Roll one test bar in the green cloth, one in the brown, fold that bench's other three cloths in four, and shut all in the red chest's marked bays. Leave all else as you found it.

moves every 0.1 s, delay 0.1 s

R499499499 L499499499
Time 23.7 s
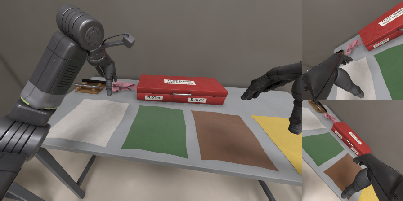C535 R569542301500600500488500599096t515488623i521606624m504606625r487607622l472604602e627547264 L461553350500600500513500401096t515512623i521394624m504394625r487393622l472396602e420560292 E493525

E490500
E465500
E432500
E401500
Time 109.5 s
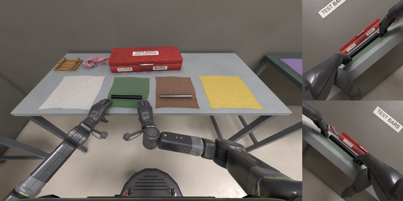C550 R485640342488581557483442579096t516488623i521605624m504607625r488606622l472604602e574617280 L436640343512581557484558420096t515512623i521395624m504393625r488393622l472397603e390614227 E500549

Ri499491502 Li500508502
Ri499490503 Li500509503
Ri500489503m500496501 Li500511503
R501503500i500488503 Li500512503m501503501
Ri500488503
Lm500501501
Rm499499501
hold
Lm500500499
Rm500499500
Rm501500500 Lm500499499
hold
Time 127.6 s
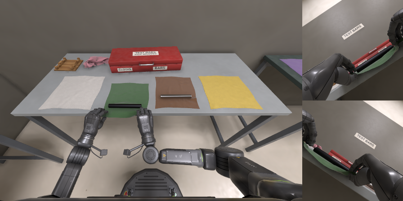C550 R484631334481547586490412546001t516541623i521555624m504559625r488555622l472557609e574621273 L437631334517547586491588454003t515462624i521445626m504444625r487446622l472444609e418625205 E500549

Rt499500502i500498501m500496501r500494500l500494500 Lt500496500i500506500m500505500r500505500l501505500
Ri500496500m500496500r500494499l500494500 Lt500495500i500506499m500505500r500505500l500505500
Rt500504500i500495500m500495500 Lt500494500m500505500l500504500
Rt500506500i500495500m500495500 Lt500493499i500505498
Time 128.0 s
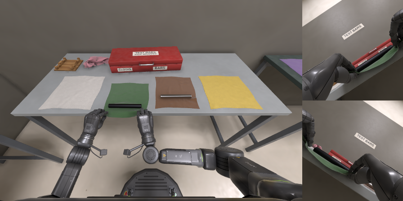C550 R484631334481547586490412546000t515540625i521553626m504553625r488548622l472550610e574621273 L436631334517547586491588454000t515460625i521448626m504450626r487452622l472450609e418625205 E500549

Rt500507499i500494498m500495500 Lt500492497i499506498m500502499
Ri500496498m500499499 Lt501483494i498510496m500504497
Rt501516495i499490497m500494498 Lt502476490i498515494m500507496
Rt502525491i498487495m501492497 Lt503474489
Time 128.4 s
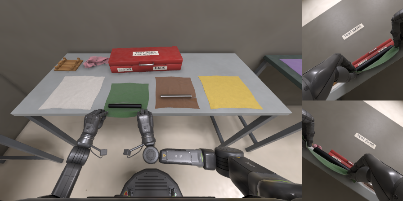C550 R484631334481547586490412546000t515540626i522550626m504550626r488547621l472548610e574621273 L436631334517547586491588454000t514460625i521449626m504451626r487453622l472451609e418625205 E500549

Rt503529489i498485493m501491496 Li498515494
hold
hold
hold
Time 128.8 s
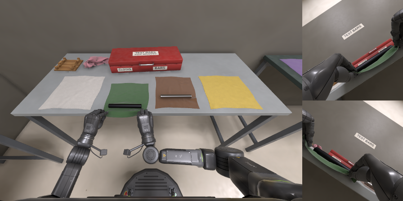C550 R484631334481547586490412546000t513543625i518552626m504550627r488547621l472548610e574621273 L436631334517547586491588454000t514458625i521449626m503452626r487453622l472451609e418625205 E500549

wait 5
R501497503498500500500 L501497502498500501500t504476490
R501494504496500499500 L501494504496500502500
R500491506493500498500 L501490506493501502500
R500488508490500498500 L501488508490501502500
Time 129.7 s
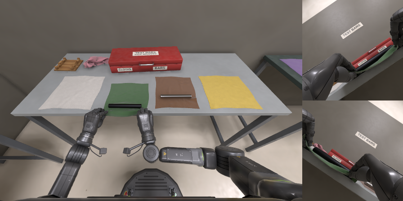C550 R484629335482551584489414550000t513543625i518552626m504550627r488547621l472548610e575621274 L436629335517551584490586450000t514458625i521449626m503451626r487453622l472451609e415624206 E500549

R500487509489500498500e500494511 L501487509489500502500
R501487508490500498500e499493512 L501487509490500502500
R501490507492500498500 L502489507492500502500
R501493505494500499500 L502492504494500502500
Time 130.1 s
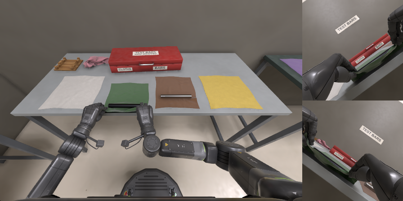C550 R484624338484563576486423562000t513543625i518552626m504550627r488547621l472548610e575618278 L437624338516564576487577438000t514458625i521449626m503451626r487453622l472451609e401619213 E500549

R501496502 L501496502
hold
R501499500 L501499500
hold
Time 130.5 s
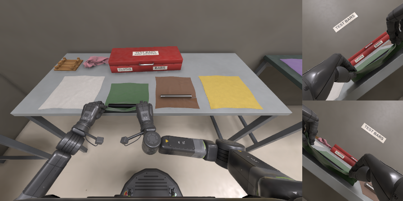C550 R484623339484566573486425565000t513543625i518552626m504550627r488547621l472548610e575617279 L437623338515567573486575435000t513458625i521449626m503451626r487453622l472451609e396616216 E500549

hold
hold
hold
hold
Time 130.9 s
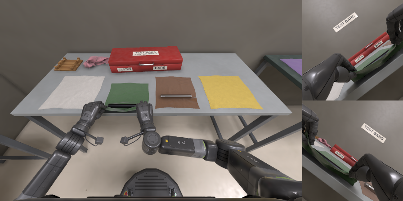C550 R484623339484566573486425565000t513543625i518552626m504550627r488547621l472548610e574617279 L437623338515567573486575435000t513458625i521449626m503451626r487453622l472451609e396616216 E500549

hold
hold
hold
hold
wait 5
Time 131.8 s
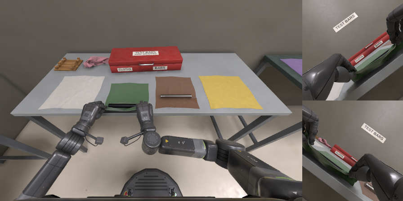C550 R484623339484566573486425565000t513543625i518552626m504550627r488547621l472548610e574617279 L437623338515567573486575435000t513457625i521449626m503451626r487453622l472451609e396616216 E500549

hold
R502498503497500499500 L501498503497501501500
R502496505495500499500 L501496505495501501500e481488515
R502494509492499498500 L500494509492501501500
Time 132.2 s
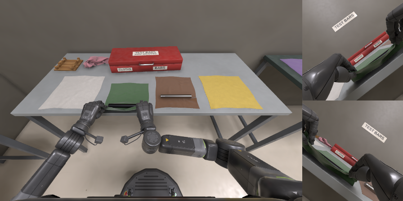C550 R484623339485568571485427567000t513543625i518552626m504550627r488547621l472548610e574617280 L437623339515569571485573433000t513457625i521449626m503451626r487453622l472451609e394615217 E500549

R502492512489499498500 L500494512489501502500
R502491514487499497500 L499492515487501503500
R502491515486498497500 L499492515486502504500
R502492515485498497500 L499493515486502504500
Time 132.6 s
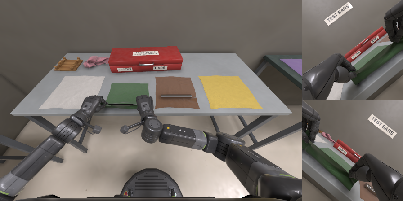C550 R485620344487580559482440578000t513543625i518552626m504550627r488547621l472548610e574614284 L436621344514580558482560422000t513457625i521449626m503451626r487453622l472451609e382606230 E500549

R502494514486499497500e495484518 L500495514486501503500
R502497513487499497500 L500497513487501503500
R502499513488499497500 L500498512488501503500
R501500513489499497500 L501500513488501503500
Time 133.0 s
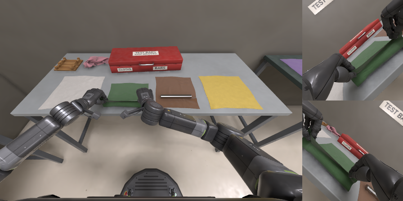C551 R485619349489591541477458588000t513543625i518552626m504550627r488547621l472548610e572607291 L436620349510591541478542412000t513457625i521449626m503451626r487453622l472451609e376596245 E500549

R501501513489499497500 L501501513489501503500
R501502514488500497500 L501502513489501503500
R501502513489500497500 L501502512489500503500
R501502512489500497500 L501502512489500503500
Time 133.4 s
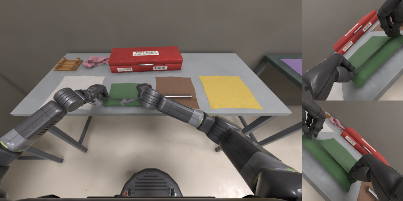C551 R485620355493597524475475594000t513543625i518552626m504550627r488547621l472548610e568603296 L435621354507597524476525406000t513457625i521449626m503451626r487453622l472451609e378594257 E500549

R501503511490500497500 L501503511490500503500
R501504510490500497500 L501504510490500503500
R501506510489500497500 L501504509489500503500
R501506510489500497500 L501505509489500504500
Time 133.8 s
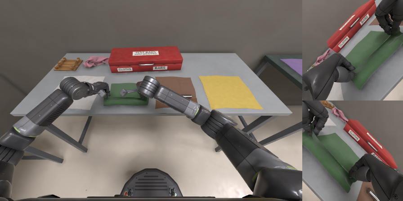C551 R486623359498600508474492596000t513543625i517552626m504550627r488547621l472548610e564599299 L436624358503600508475509404000t513457625i521449626m503451626r487453622l472451609e382594267 E500549

R501508510489500497500 L501506510489500504500
R501508509490500498500 L501507509490500503500
R501507508491500498500 L501506507491500503500
R501505505494500498500 L501504505493500502500
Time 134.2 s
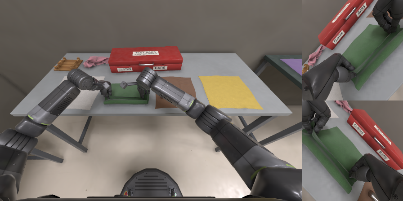C551 R485627363502600492474509596000t513543625i517552626m504550627r488547621l472548610e558595302 L435627362498600492475492404000t513457625i521449626m503451626r487453622l472451609e388593276 E500549

R501503503496500499500 L501502503496500501500
R501501501
hold
hold
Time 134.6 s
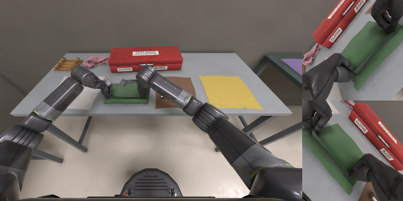C551 R485628364503599486474514595000t513543625i517552626m504550627r488547621l472548610e555593303 L436629363497599486475486404000t513457625i521449626m503451626r487453622l472451609e391593280 E500549

hold
hold
R502499498 L500498498
hold
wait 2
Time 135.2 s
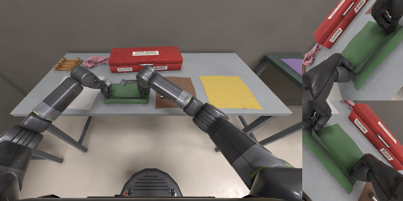C551 R485628364503599486474514596000t513543625i517552626m504550627r488547621l472548610e555593303 L436628363497599487475486404000t513457625i521449626m503451626r487453622l472451609e391593280 E500549

hold
hold
hold
hold
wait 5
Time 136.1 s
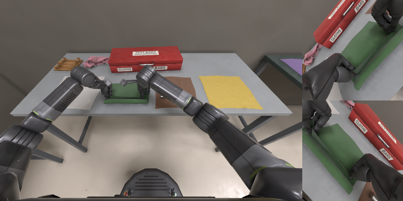C551 R486628364503599486474514596000t513543625i517552626m504550627r488547621l472548610e555593303 L436628363497599487475486404000t513457625i521449626m503451626r487453622l472451609e391593280 E500549

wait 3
R501499501502500500500 L500499501501500500500
R501499503504500500500t504523491i502485494m500492496r500501500l500501500 L500499503503500500500t504480492i499513494m501506496r500499500l500499500
R501499504505500501500t503510496i503493497m500499497r500505501l499505500 L501499505505500499500t503493497i499504498m501499498r500494500l500495500
R501499505506500502500t502503498i503497499m500499498r500503500l500504500 L502498506507500498500t501499499i499501499m501499499r500495500
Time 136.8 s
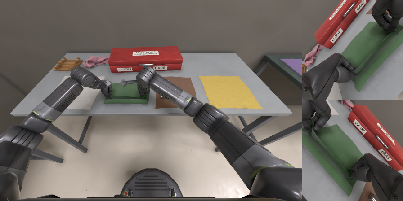C551 R485628365503599490474510596000t514543626i519552626m503550627r488547621l472549610e555593303 L435628364497599490475489404000t514457625i522449626m503450626r487452622l472451609e391593280 E500549

R500499505507500502500t501495499i502504500m501506499r500508500l500507500 L502498506507500498500t501507500i499494500m501493500r500492500l500490500
R500498505507500502500t500498499i500501500m501503500r500503500l501503500 L502498505506500499500t502504500i499499499m501497500r500497500l500497500
R499498505506500502500t501493499i500507499m501508500r500507500l500507500e504500500 L502498505506500499500t501509500i499493499m501493500r500493500l500493500
R499498505506500502500t500498500i500503500m500502500r500502500l500503500 L503498505506500498500t500503500i500498500m500498500r500497500l500498500
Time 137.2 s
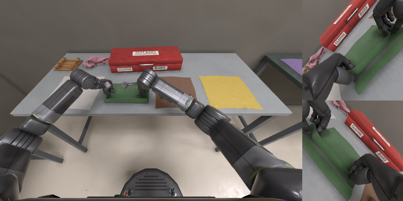C551 R485628368500600500474500597000t515539624i521554626m504554625r488554622l472556609e557595302 L436628367499600499475499403002t515461624i521445625m504445626r487445622l472443609e391594278 E500549

R500497505506500502500t500494500i500507500m500506500r500507500l500506500 L503498505506500498500t500507500i500493500m500493500r500493500l500493500
R500498505506500501500t500497500i500503500m500503500r500504500 L502498505506500499500t500502500i500497500m500497500r500497500l500497500
R500498506505500501500t500492500i500507500m500508500r500508500l500507500 L501498506505500499500t500507500i500493500m500493500r500492500l500492500
R500498506504500501500t500498500i500502500m500502500r500502500l500503500 L501498506505500499500t500502500i500498500m500498500r500498500l500497500
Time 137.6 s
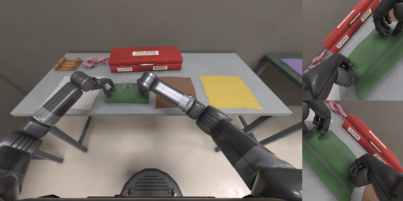C551 R485628371499600508474492596012t515533624i521560625m504560625r488561621l472562610e558595302 L436628370502600508475508404014t515468624i521439625m504439626r487438622l472437609e390596277 E500549

R501498506504500501500t500494500i500506500m500506500r500506500l500507500 L501498506504500499500t500507500i500494500m500494500r500494500l500493500
R501499506504500501500t500498500i500502500m500502500r500502500l500503500 L501498506504500499500t500502500i500498500m500498500r500498500l500498500
R501499505504500502500t500493500i500507500m500507500r500507500l500507500 L501498505504500499500t500507500i500493500m500493500r500493500l500494500
R501497503504500502500t500489500i500511500m500511500r500511500l500511500 L501497503504500499500t500511500i500489500m500489500r500489500l500490500
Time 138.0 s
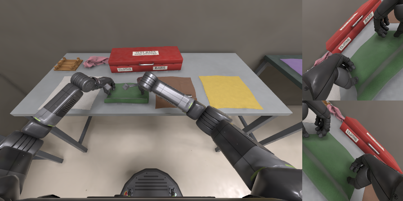C551 R484628374497599514474486596023t515528624i521566625m504566625r488566621l472568610e559596302 L437627374503599514475514404025t515473624i521433625m504433626r487433622l472430609e391596276 E500549

R504491501504500501500t500487500i500513500m500512500r500512500l501512500 L500491502504499499500t500512500i500488500m500488500r500488500l501489500
R506484500504500501500r500509500 L499484500504498499500l500492500
R510476499505500501500r500504500 L499477499505498499500
R511472499505500501500i500501500 L499473499505498499500
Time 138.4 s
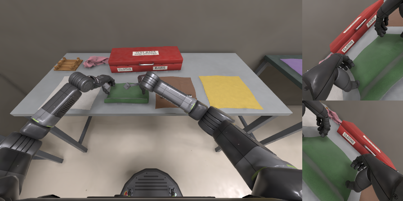C551 R486623375495598520475479594049t515515624i521579625m504578625r488579622l473581610e561596301 L436623375505598520477520405049t515485624i521421625m504421626r487420622l472419610e390597275 E500549

R510476499503500501500 L499475499504498500500
R507482499502500501500 L499481499502498500500
R504489499 L499489499
hold
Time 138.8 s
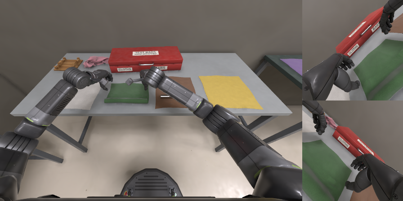C551 R489614376494597525475475593050t515514624i521579625m504579625r488580622l473581610e565594302 L435614375505597525480525405050t515486624i521421625m504420626r487420622l472418610e389595275 E500549

hold
hold
R498500493499500500500t500495500i500505500m500506500r500505500l500505500 L504499493499499500500t500505500i500495500m500495500r500495500l501496500
R494501485498501500500t500498500i500502500m500503500r500503500l500503500e497500500 L506500485498499500500t500502500i500498500m500498500r500498500l500498500
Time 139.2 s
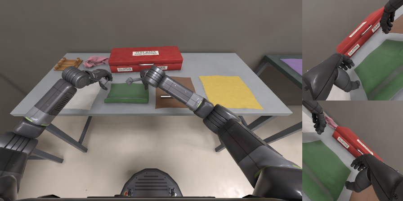C551 R489614375494597524475475593051t515514624i521580625m504579625r488580622l473582610e565594302 L435614375505597524480525405051t515486624i521420625m504420626r487420622l472418610e388594275 E500549

R489502476497502499500t500493500i500507500m500507500r500507500l500507499 L507502477497500501500t500507500i500494500m500494500r500494500l500494499
R487503471496503499500t500498500i500502500m500502500r500502500l500502500 L508503472496500501500t500502500i500498500m500498500r500498500l500498500
R488505470496503499500t500493500i500507500m500506500r500506500l500503500 L507504471496500501500t500507500i500493500m500493500r500494500l501497500
R492505472496502499500t500489500i500510500m500510500r500510500l500507498 L506505473497500501500t500511500i500490500m500490500r500490500l501494498
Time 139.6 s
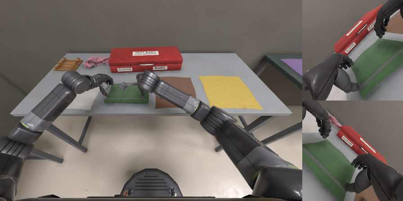C551 R484615365495598520478480595062t515509624i521585626m504585625r488586622l473588609e563596302 L438615365504598520480520404061t515491624i521415625m504415626r487414622l472412609e386595272 E500549

R496507476t500485500i500515500m500515500r500515500l499512495 L504507477497500500500t500515500i500485500m500485500r500485500l500488495e491498489
R499508480498500500500t500484499i500512500m500516500r500515500l499514493 L502508481497500500500t500516499i500485499m500484500r500483500l500490496
R501511481498500500500i500508499r500511500 L502510483
R501511482498500500500i500504499 L502511484i500496499l499493496
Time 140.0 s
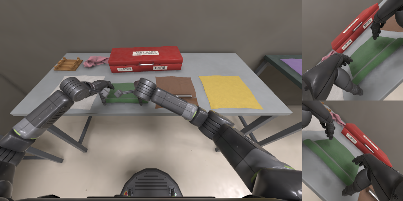C551 R483619355496599516479483596096t515490624i521603625m504603626r487604622l472599605e561599299 L439619355503599516481516403096t515509624i521396625m504397626r487395622l473402606e383595267 E500549

R501512484i500503499 L501511485499500500500l499495497
R501511486499500499500e503504496 L500510487498500501500
R501509490 L501508491
R501505494 L502505494l500499500
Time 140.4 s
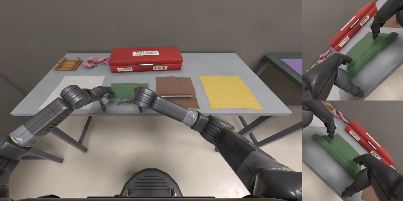C551 R483624349497599514479485597096t515488623i521606624m504606626r487607622l472601604e563603297 L439624350503599514480514403096t515512623i521394624m504394626r487393622l472396602e381595262 E500549

L501503496
R501499498
R501499499
hold
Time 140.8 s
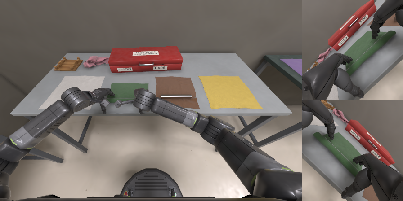C551 R483625348497599514479486597096t515488623i521606624m504606626r487607622l472601604e563603296 L439625348503599514480514403096t515512623i521394624m504394626r487393622l472395602e381596261 E500549

hold
R501501498 L501500499
R501503498 L501502498
R501505497499500501500 L501505497
R501507496 L501506497
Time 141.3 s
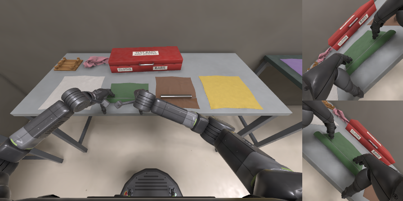C551 R483627347497599514479486597096t515488623i521606624m504606626r487607622l472601604e563604296 L439626348502599514480514403096t515512623i521394624m504394626r487393622l472395602e381596260 E500549

R501506496 L501506496500501499500
R500503495 L500504495
R500501494 L500501494
R501499493501500500500 L501499493501500500500
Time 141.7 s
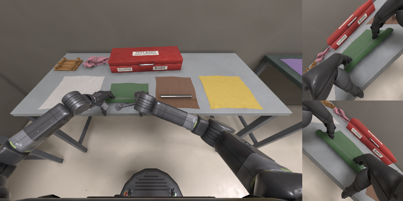C551 R483629346497599513479486597096t515488623i521607624m504606626r487607622l472601604e564605294 L439629347504599514480514403096t515512623i521394624m504394626r487393622l472395602e380596258 E500549

R501498492502500500500 L501497492502500500500
R501498491502500501500i500498501 L501497491502500500500
R501499491502500501500 L501498491502500500500
R501499491502500500500i500498501 L501499491502500500500
